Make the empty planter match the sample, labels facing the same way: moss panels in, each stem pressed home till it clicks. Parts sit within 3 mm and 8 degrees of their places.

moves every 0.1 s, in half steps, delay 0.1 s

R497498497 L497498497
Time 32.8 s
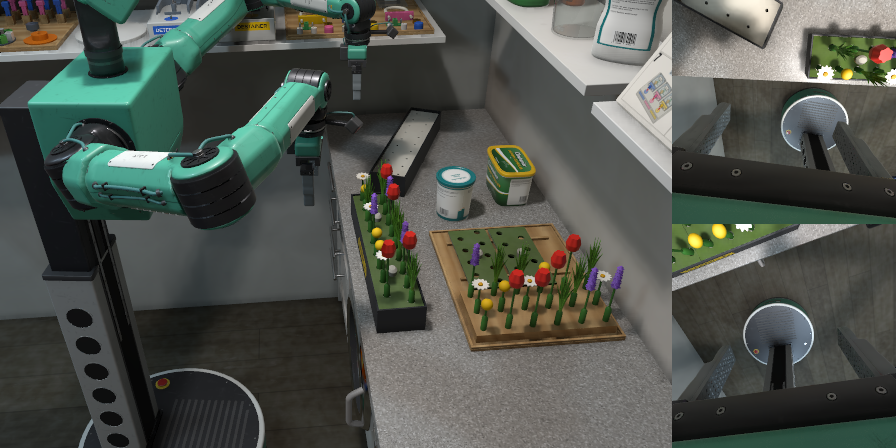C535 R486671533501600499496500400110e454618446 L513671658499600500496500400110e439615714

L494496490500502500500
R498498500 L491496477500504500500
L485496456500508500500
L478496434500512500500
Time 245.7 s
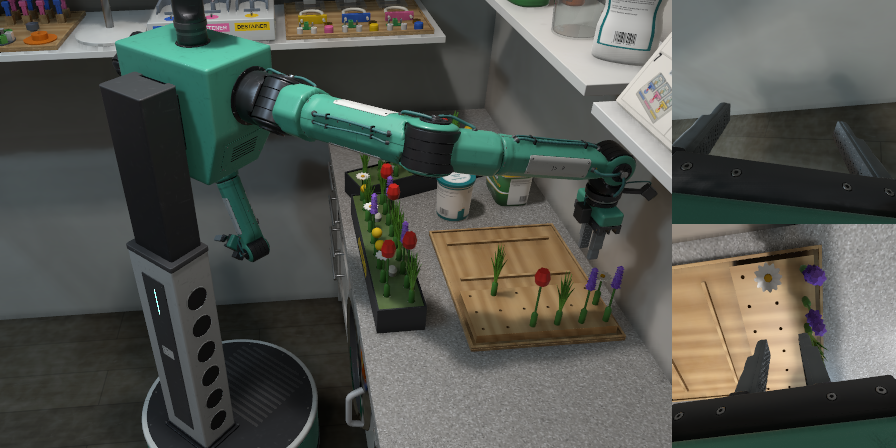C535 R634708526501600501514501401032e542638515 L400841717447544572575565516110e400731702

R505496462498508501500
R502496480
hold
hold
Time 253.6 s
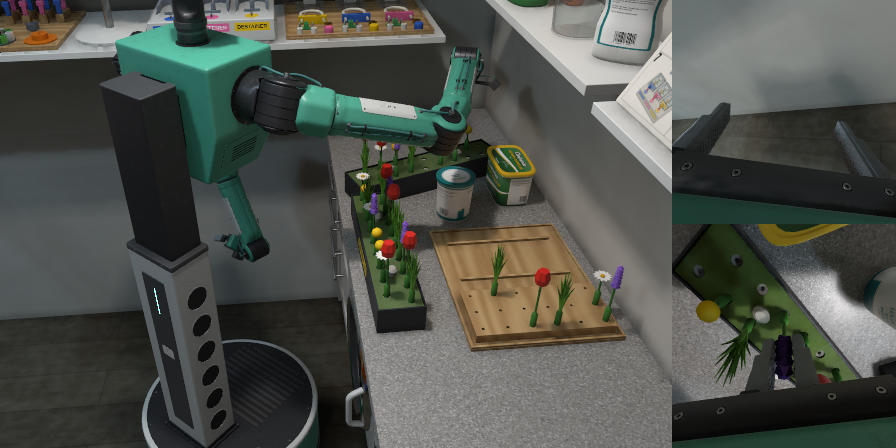C535 R592715690500600499491499400018e562673602 L400841717447544572575565516110e400731702

R496524499500500500500
hold
hold
R498516501
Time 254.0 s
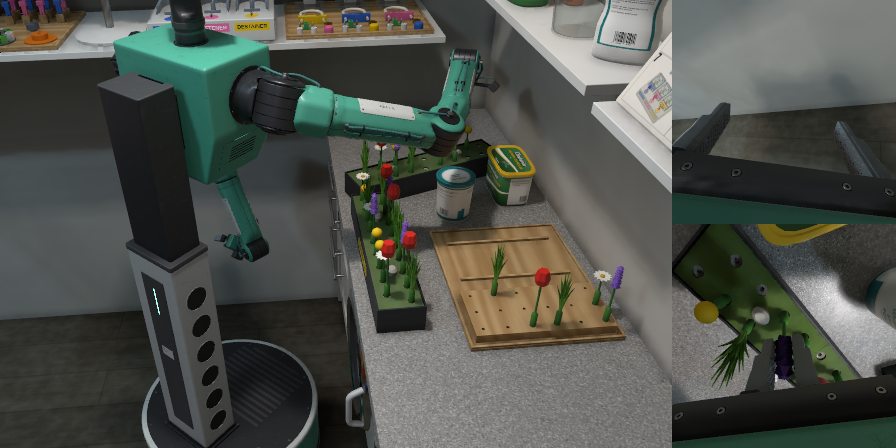C535 R592715689501600500491501400018e562674602 L400841717447544572575564516110e400731702

R498508501
R498500501
R498494501
hold
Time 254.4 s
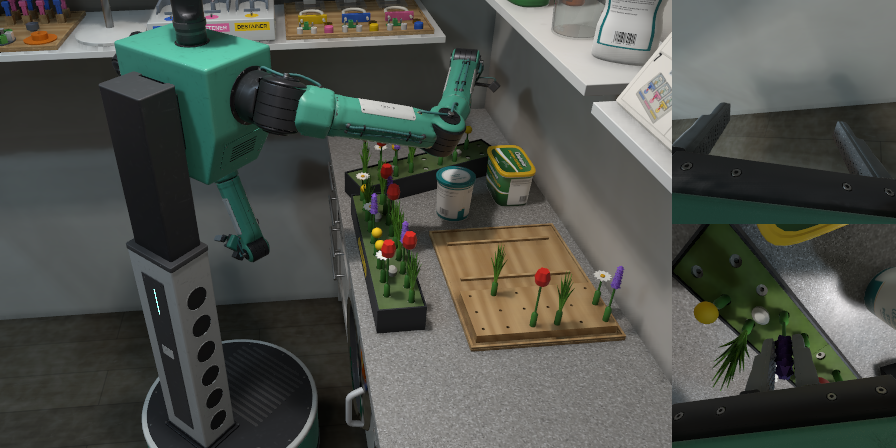C535 R592715690500600500491500400018e562673602 L400841717447544572575565515110e400731702

hold
R498492501500500500510
hold
hold
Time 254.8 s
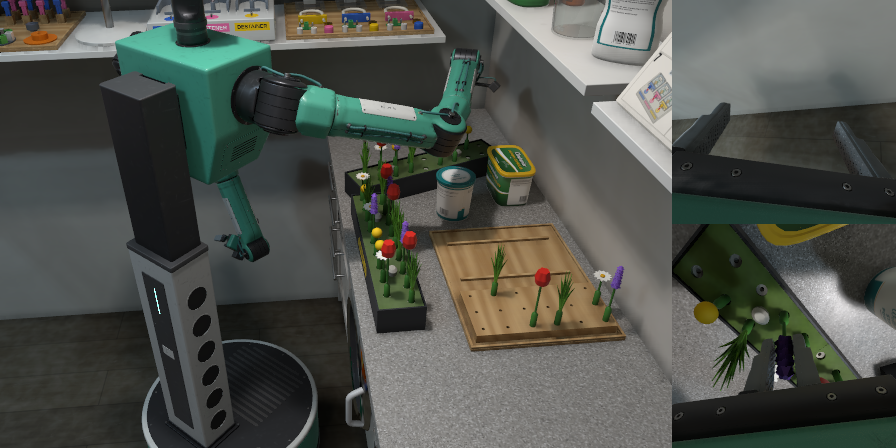C535 R592715690500600500491500400028e562673602 L400841717447544572575565516110e400731702

hold
R496490499
R496476499
R496456499
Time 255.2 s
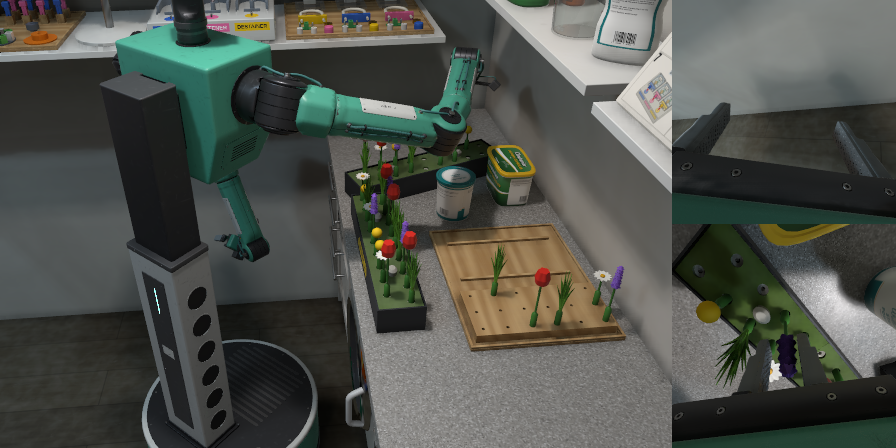C535 R592714690500600500491500400028e562673603 L400841717447544572575565516110e400731702

R496434499e506468508
R501428482501500498500
R510438451499500496500
R518462424499502496500
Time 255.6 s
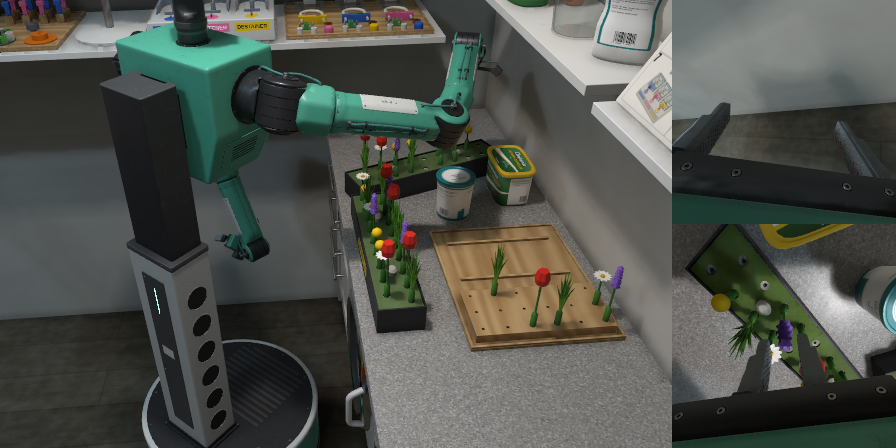C535 R592702688500600500491500400028e564667601 L400841717447544572575565515110e400731702

R524484405499502496500
R526498395499502496500
R526500395499502496500
R524502397499502496500e498488406
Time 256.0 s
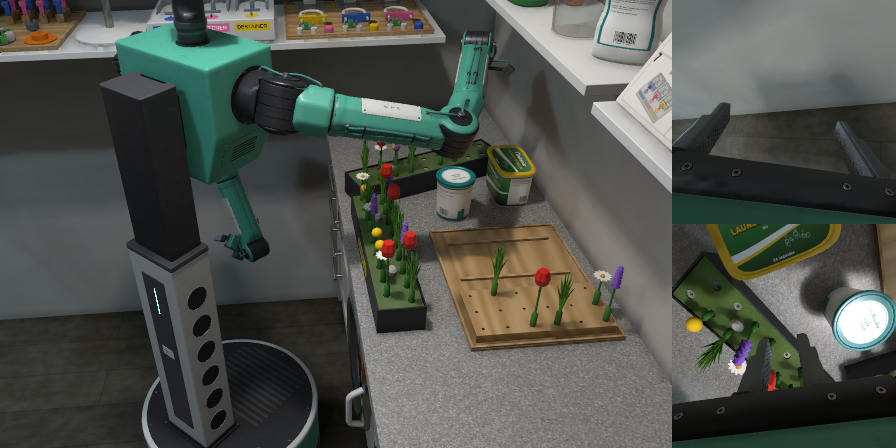C535 R597697669504600500490500401028e566666583 L400841717447544572575565516110e400731702

R523500398499502496500
R526498395499502496500
R526500395500502494500
R526502395498502493500
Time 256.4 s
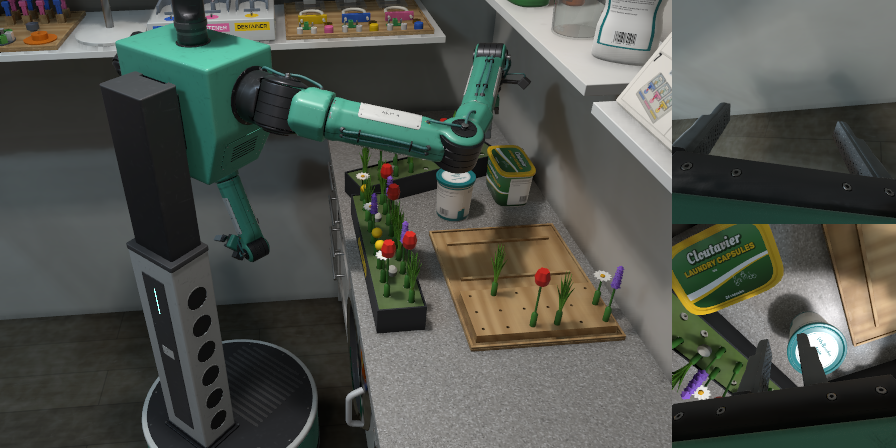C535 R604698646508600499488500401028e564663562 L400841717447544572575565516110e400731702

R524502395497502495500
R524500397499502496500
R526498397499502496500
R526500397500502494503
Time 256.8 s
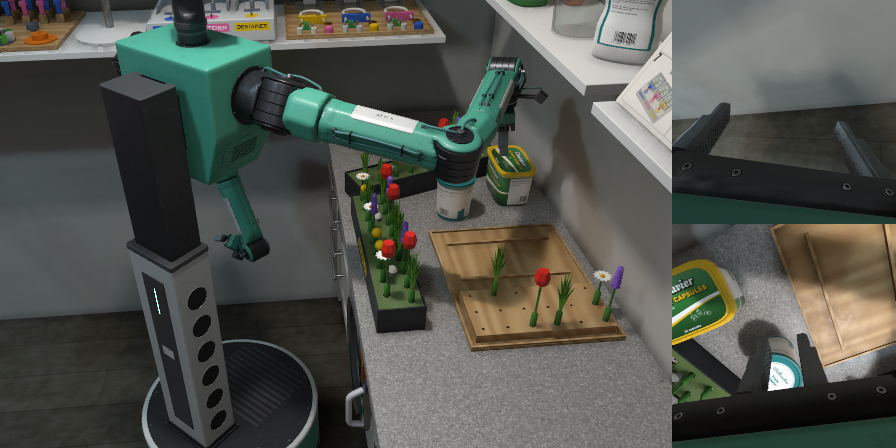C535 R610699622512599498487500401028e559657542 L400841717447544572575565516110e400731702

R524500395500502494500
R524500395499502496500
R524500397499502496500
R526500397498502493500
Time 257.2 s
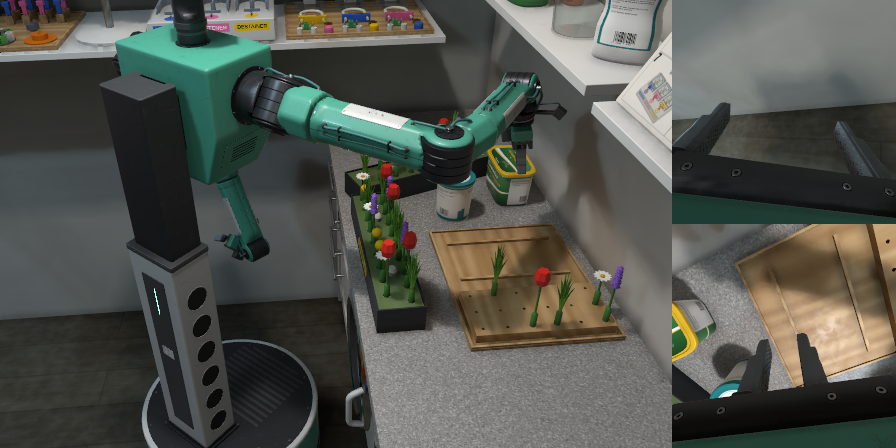C535 R616700599516599498485500401028e551648526 L400841717447544572575565516110e400731702

R526500395
R524500395499500496500
R524498395500502494500e468472466
R524500397498502493500e469476470
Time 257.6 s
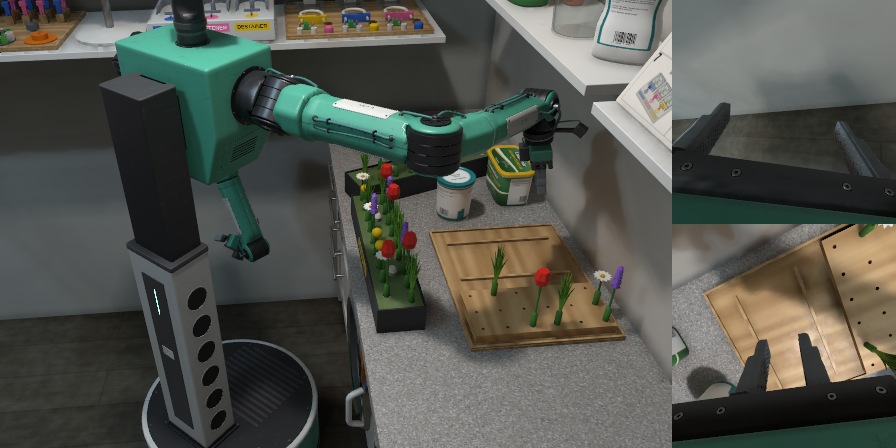C535 R623701576520598497484500401031e543638516 L400841717447544572575565516110e400731702

R528500398498502493500
R530500398500502494500
R535498400500502494500
R542498400
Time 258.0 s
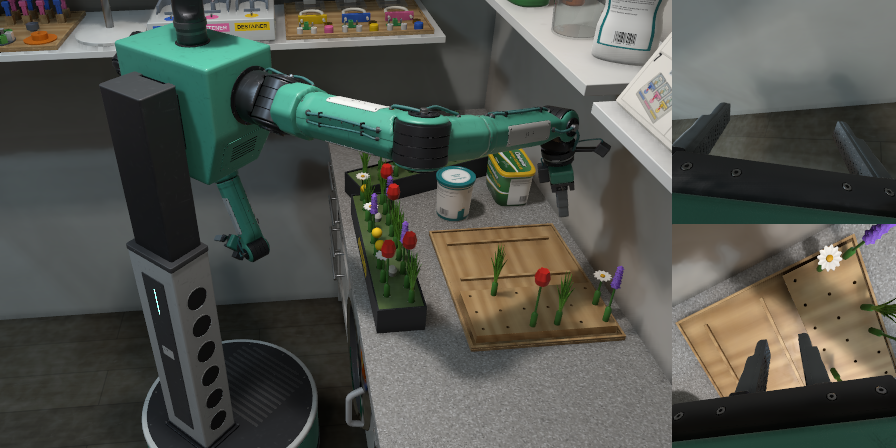C535 R628701556524597496483500401031e536632510 L400841717447544572575565516110e400731702

R544498405499500498500
R550498408
R554498414
R554504422
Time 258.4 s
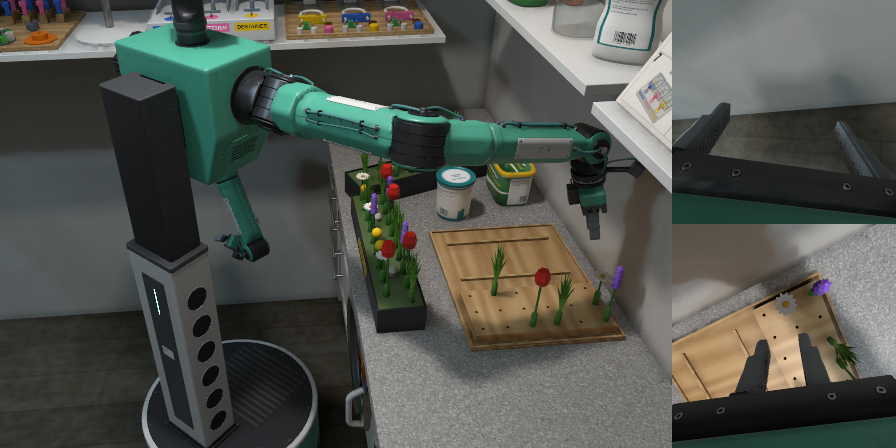C535 R640702532526596496483500402031e537633510 L400841717447544572575565516110e400731702

R545516438
R528524460
R512526481
R500518494
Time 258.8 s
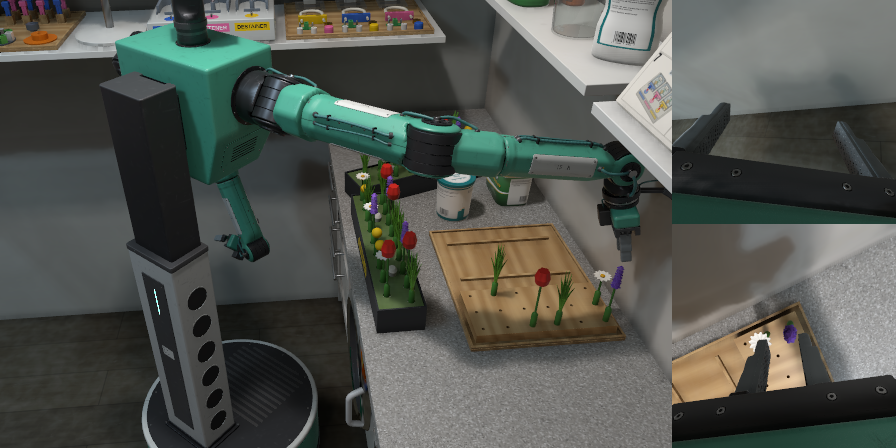C535 R650704518526596496482500402031e543640516 L400841717447544572575565515110e400731702

hold
R496498501
hold
hold
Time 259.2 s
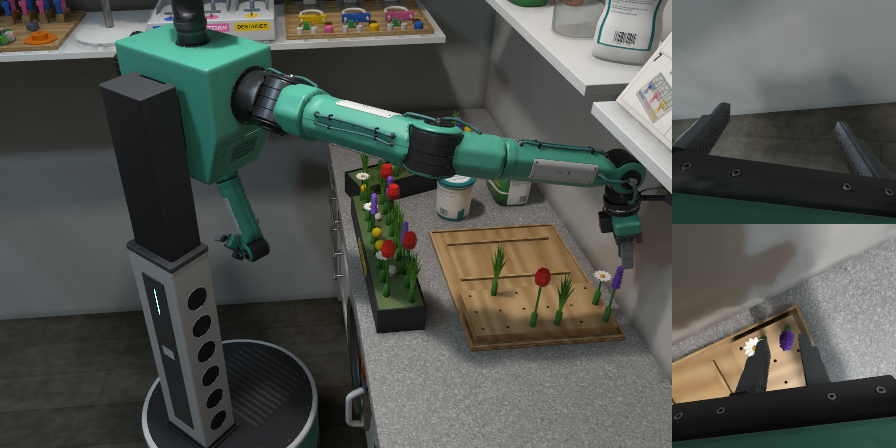C535 R651708517526596495482500402031e544640517 L400841717447544572575565516110e400731702

hold
hold
hold
R496496501
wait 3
R496510499
R496522499
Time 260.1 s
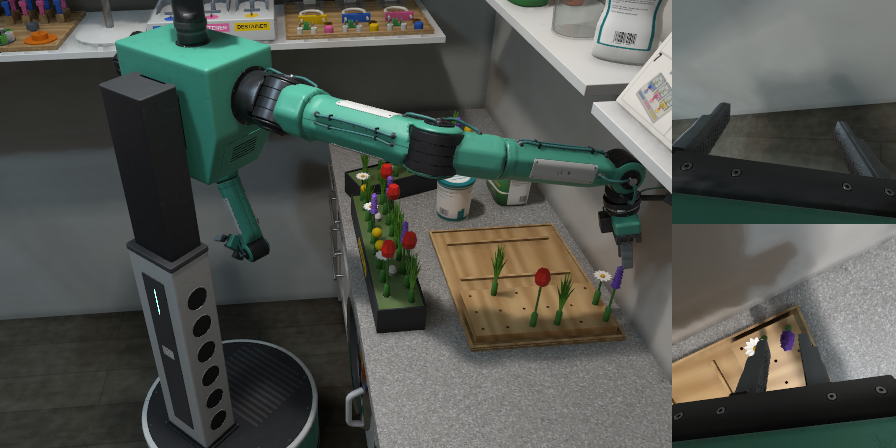C535 R651708517526596495482500402031e544641517 L400841717447544572575565516110e400731702

R496532499
R496540499
R496544501
R496542501
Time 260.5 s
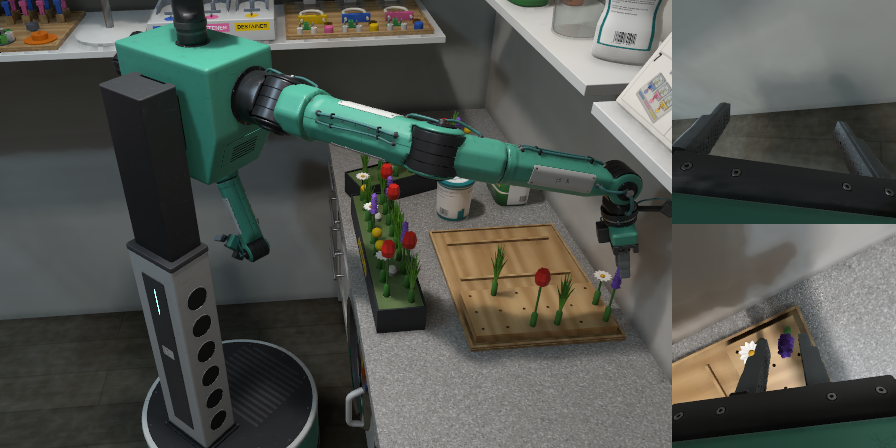C535 R651716517526596495482500402031e545642518 L400841717447544572575565516110e400731702

R494530498
R494518498
R496508499
hold
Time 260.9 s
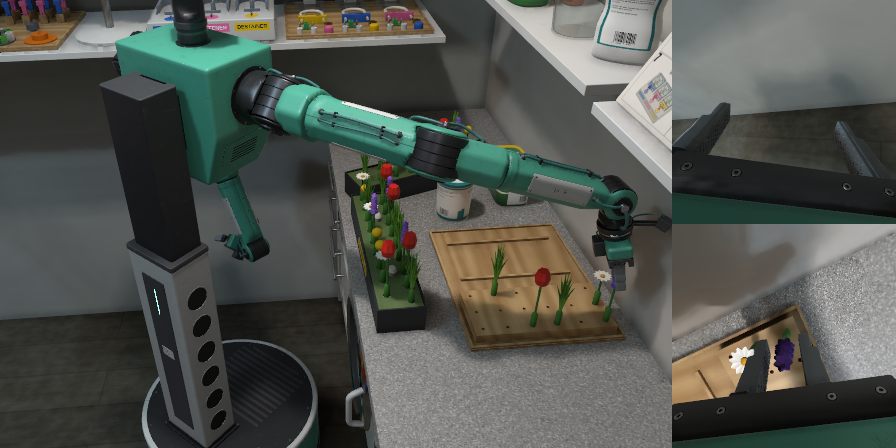C535 R651723517526596495482500402031e546644520 L400841717447544572575565515110e400731702

hold
R496496501500500500469
hold
hold
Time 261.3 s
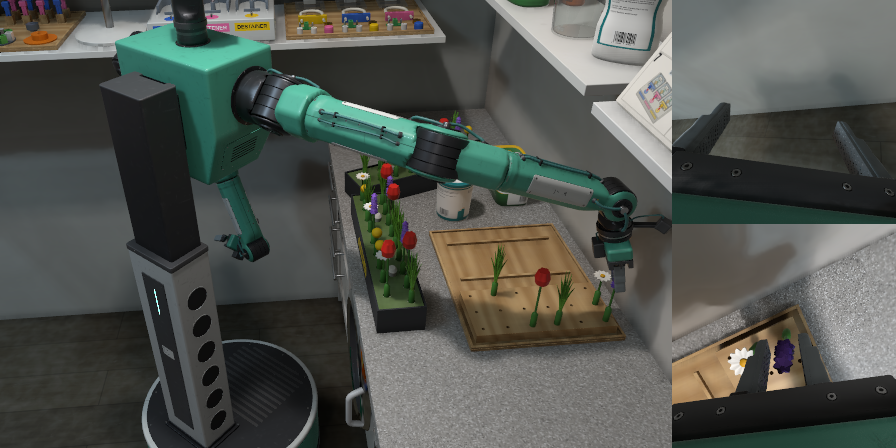C535 R651724517526596495482500402031e547644520 L400841717447544572575565516110e400731702

hold
R496494499
R496482499
R496468501
R491446502
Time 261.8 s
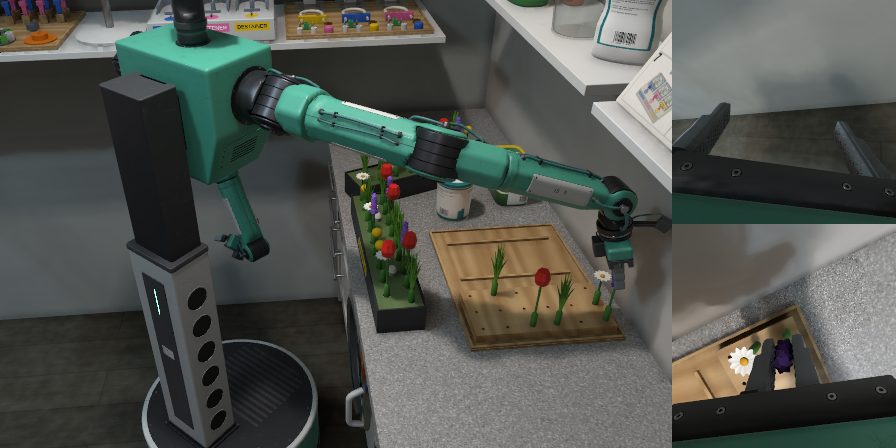C535 R651722517526596495482500402018e546644520 L400841717447544572575565516110e400731702

R480432505
R449444517e460460459
R422466533
R417476555502496501500
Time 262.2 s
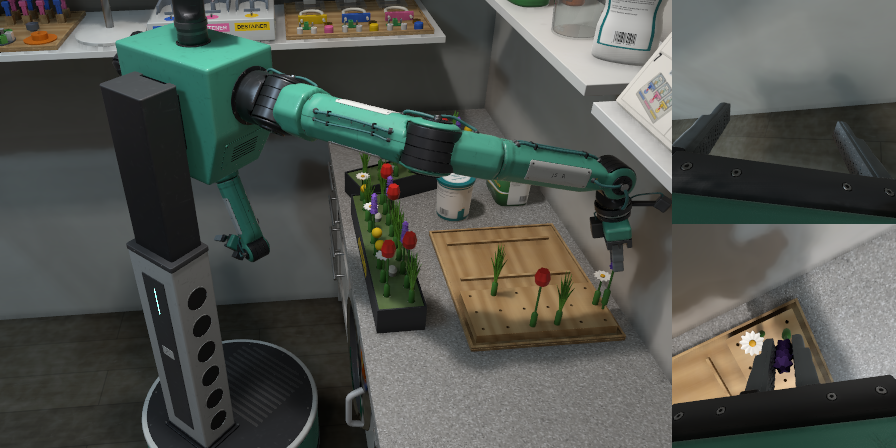C535 R645711519526596495482499402018e540637513 L400841717447544572575565516110e400731702

R428478575502492501500
R445476590502490501500
R457474596499490502500
R461472597499488502500
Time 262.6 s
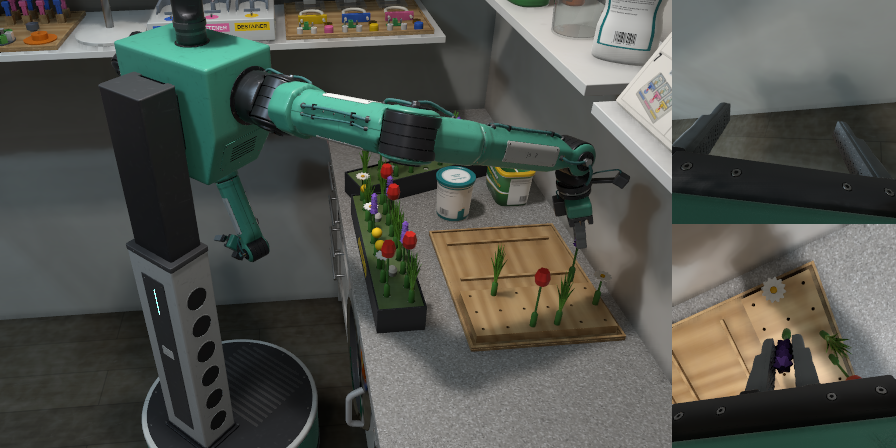C535 R630706534527596497487500401018e531627506 L400841717447544572575565516110e400731702

R460470595502488501500
R460470595502490501500
R459470597500490500500
R461470597500488500500
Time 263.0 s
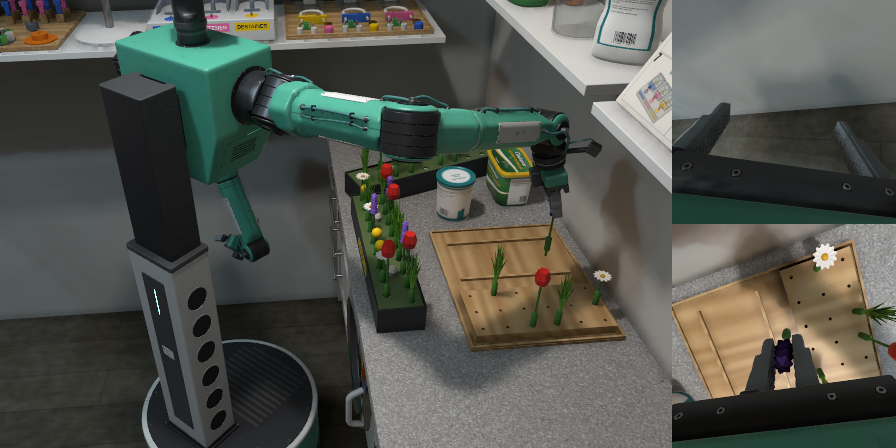C535 R622700555527596499495500400018e531626507 L400841717447544572575565516110e400731702

R461470597502488501500
R462470595502490501500
R462470595500490500500
R462470595500488500500
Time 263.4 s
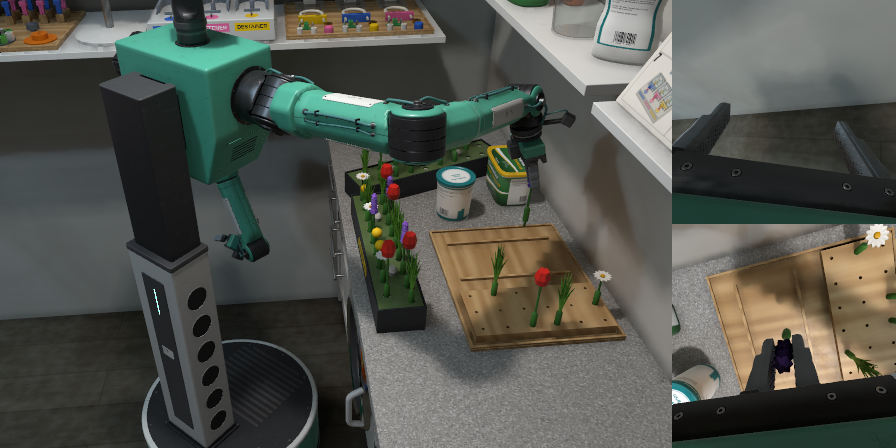C535 R615694574527596501503500400018e535629510 L400841717447544572575565516110e400731702

R461470597500488500500
R462470595502490501500
R461470597502490501500
R462472595500490500500
